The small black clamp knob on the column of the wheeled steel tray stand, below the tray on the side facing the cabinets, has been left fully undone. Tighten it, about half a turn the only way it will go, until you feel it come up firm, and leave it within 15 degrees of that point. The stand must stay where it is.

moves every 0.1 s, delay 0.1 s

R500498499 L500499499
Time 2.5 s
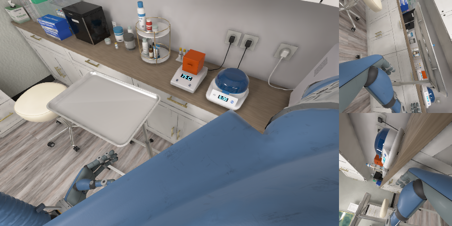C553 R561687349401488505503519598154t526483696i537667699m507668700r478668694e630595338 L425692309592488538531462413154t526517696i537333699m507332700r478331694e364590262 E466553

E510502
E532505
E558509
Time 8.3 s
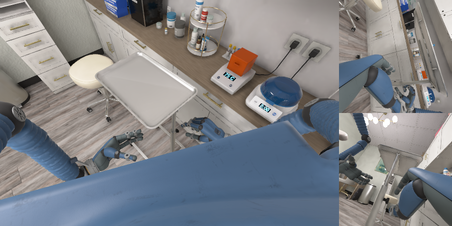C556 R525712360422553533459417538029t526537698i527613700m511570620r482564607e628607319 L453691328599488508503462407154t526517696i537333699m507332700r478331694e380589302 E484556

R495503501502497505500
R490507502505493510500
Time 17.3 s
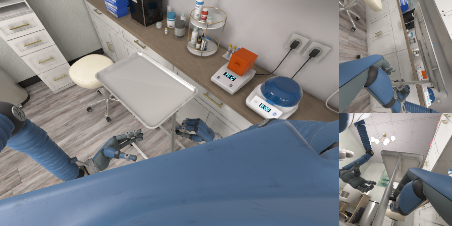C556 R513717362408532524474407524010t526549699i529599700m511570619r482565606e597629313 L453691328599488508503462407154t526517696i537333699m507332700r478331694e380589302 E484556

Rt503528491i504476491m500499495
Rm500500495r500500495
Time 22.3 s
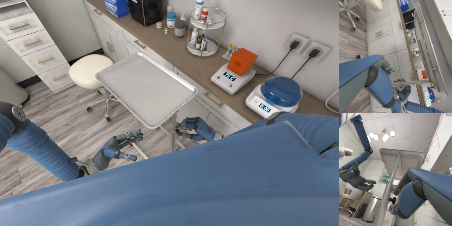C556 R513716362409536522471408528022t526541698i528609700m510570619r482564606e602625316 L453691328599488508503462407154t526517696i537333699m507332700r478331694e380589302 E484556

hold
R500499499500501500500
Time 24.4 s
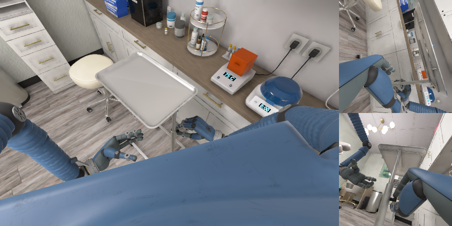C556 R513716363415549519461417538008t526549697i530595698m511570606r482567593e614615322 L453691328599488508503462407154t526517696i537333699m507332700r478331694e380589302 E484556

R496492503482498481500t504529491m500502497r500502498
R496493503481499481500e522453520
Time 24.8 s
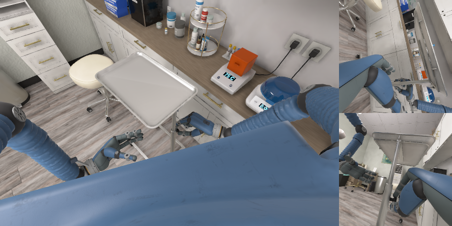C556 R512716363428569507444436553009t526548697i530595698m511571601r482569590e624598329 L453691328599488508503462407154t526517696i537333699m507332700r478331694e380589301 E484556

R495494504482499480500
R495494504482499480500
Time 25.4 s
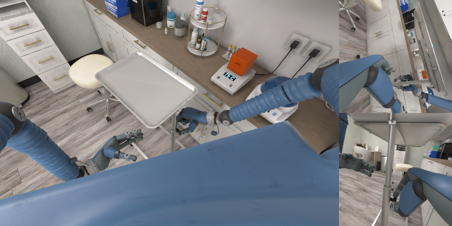C556 R511716364452586482430475567009t526549697i530595698m511572601r482569590e627580338 L453691328599488508503462407154t526517696i537333699m507332700r478331694e380589301 E484556

R495496501488499486500
R496497501490499488500
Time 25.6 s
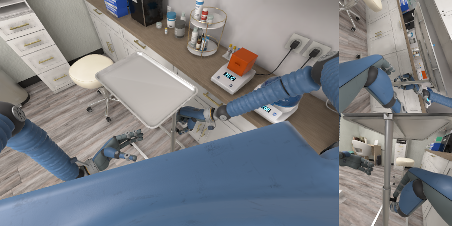C556 R511716364459588475429486569009t525548698i530594698m511572601r482569590e625577341 L453691328599488508503462407154t526517696i537333699m507332700r478331694e380589301 E484556

R498497499493499491500t507531490i503481494
R499497498
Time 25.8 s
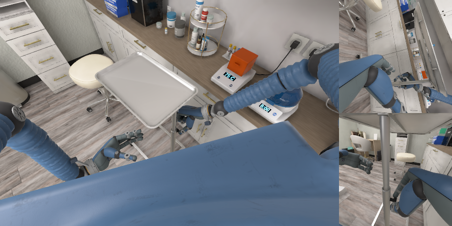C556 R511716364465589470428495569009t524547698i530593697m511572601r482569590e621573344 L453691328599488508503462407154t526517696i537333699m507332700r478331694e380589301 E484556

Rt507529491i502485496
R500497497t507531490i502484495
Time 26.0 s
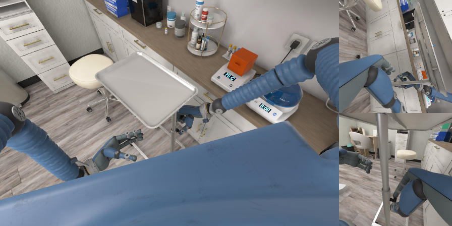C556 R511716364468589467428499569009t525547698i531593697m511572601r482569590e619571346 L453691327599488508503462407154t526517696i537333699m507332700r478331694e381589301 E484556

Rt507532490i502482494
Rt507529491i502483494
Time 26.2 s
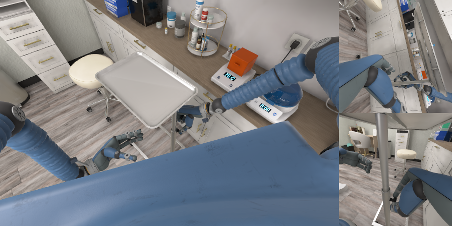C556 R511715364468589467428499569009t525547698i530593698m511572601r482569590e619571346 L453691327599488508503462407154t526517696i537333699m507332700r478331694e381589301 E484556

Rt503515496i501492497
Rt500499500i501500500
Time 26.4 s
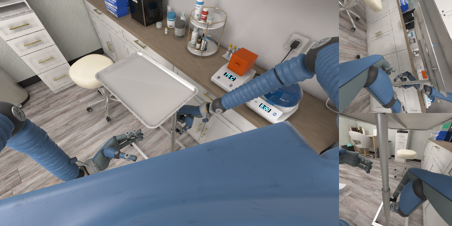C556 R511715364468589467428499569009t525547698i530593698m511572601r482569590e619571346 L453691328599488508503462407154t526517696i537333699m507332700r478331694e381589301 E484556

R500497497500500499500t500498500i500502501
R500496497501500500500t500497500i500502501
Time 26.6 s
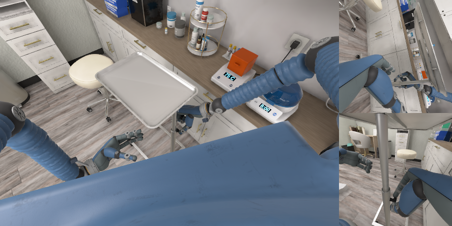C556 R511715364468589467427500569011t524546698i531595698m511572601r482569590e618570347 L453691328599488508503462407154t526517696i537333699m507332700r478331694e381589301 E484556

R503493498503500503500t500496500i499503500
R507487499507500507500t501492500i498511500m500498504r500498505e520506486
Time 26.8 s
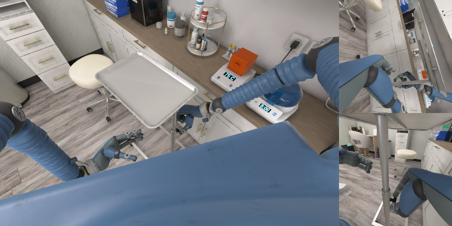C556 R511715364468589467427499569013t524545698i530597699m511572601r482569590e619570346 L453691328599488508503462407154t526517696i537333699m507332700r478331694e381589301 E484556

R514476500511500511500t502486500i497524501m500499507r500498508e533504478
R521464501514500514500t502484500i497524501m500496509r500498508e543499471
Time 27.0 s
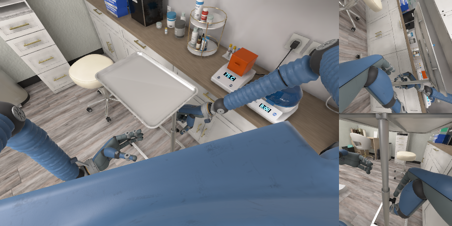C556 R512713365465589471427494569021t525540698i529603698m511570603r482567593e622571344 L453691328599488508503462407154t526517696i537333699m507332700r478331694e381589301 E484556

R528458500515500515500m500499511r500499509e544493470
R531457498515500515500m500501510r500498508e539488473
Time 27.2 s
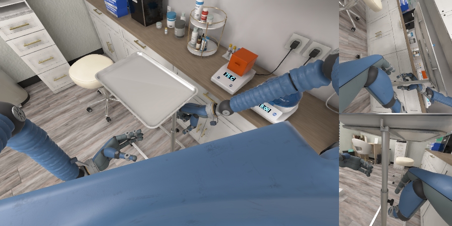C556 R515708366459589478428483567039t526529698i527621699m511568609r482566598e630572339 L453691328599488508503462407154t526517696i537333699m507332700r478331694e380589301 E484556

R525467495511500512500m500502508r500499507
R515480496
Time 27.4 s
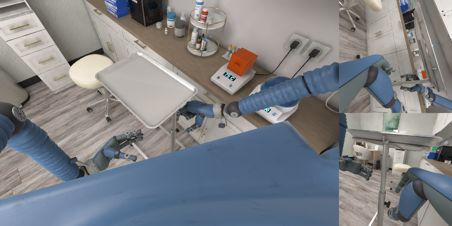C556 R520701366452587486430472566044t526526698i527623699m511570616r482565604e637570334 L453691328599488508503462407154t526517696i537333699m507332700r478331694e380589301 E484556

Rr500500502
hold
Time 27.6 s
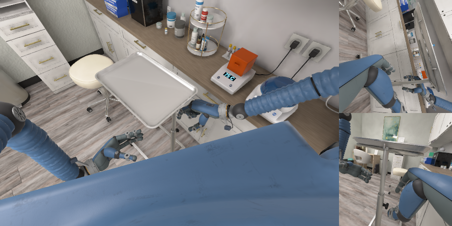C556 R522698366448585489432467565045t527526698i527624699m511570619r482565606e642568330 L453691328599488508503462407154t526517696i537333699m507332700r478331694e380589302 E484556

R498498499m500500501
hold
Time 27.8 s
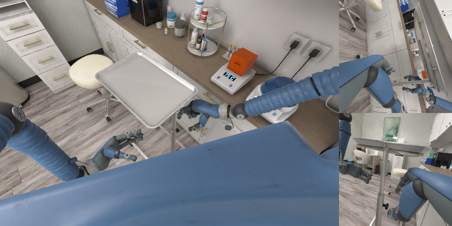C556 R522698366448585489431466565045t526526698i527624699m511570619r482565607e642568330 L453691328599488508503462407154t526517696i537333699m507332700r478331694e380589301 E484556

hold
R500498498
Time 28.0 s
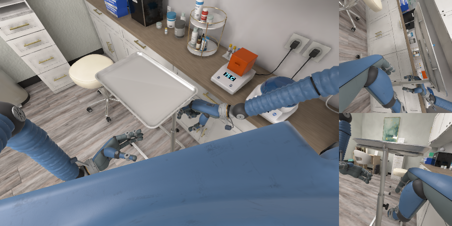C556 R522697366448585489431467565045t526526698i527624699m511570620r482565607e641568331 L453691328599488508503462407154t526517696i537333699m507332700r478331694e380589301 E484556

hold
hold
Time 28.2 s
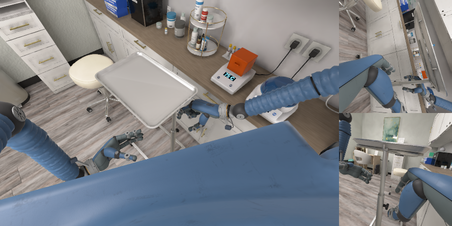C556 R522697366448585488431467565045t526526698i527624699m511570620r482565607e641568331 L453691328599488508503462407154t526517696i537333699m507332700r478331694e380589301 E484556

hold
hold
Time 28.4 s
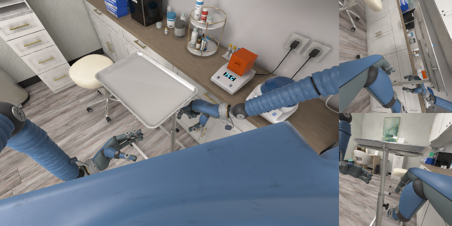C556 R522697366448585488431467565045t526526698i527624699m511570620r482565607e641568331 L453691328599488508503462407154t526517696i537333699m507332700r478331694e380589301 E484556

hold
hold
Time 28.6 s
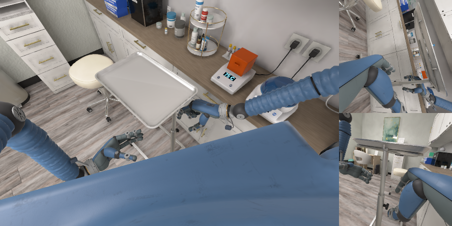C556 R522697366448585488431467565045t526526698i527624699m511570620r482565607e641568331 L453691328599488508503462407154t526517696i537333699m507332700r478331694e380589301 E484556

hold
hold
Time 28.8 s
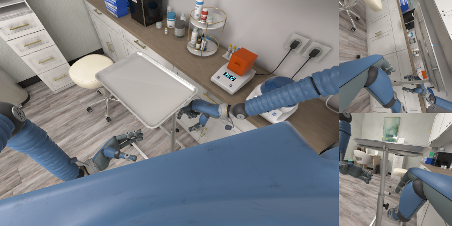C556 R522697366448585488431467565045t526526698i527624699m511570620r482565607e641568331 L453691328599488508503462407154t526517696i537333699m507332700r478331694e380589301 E484556

done
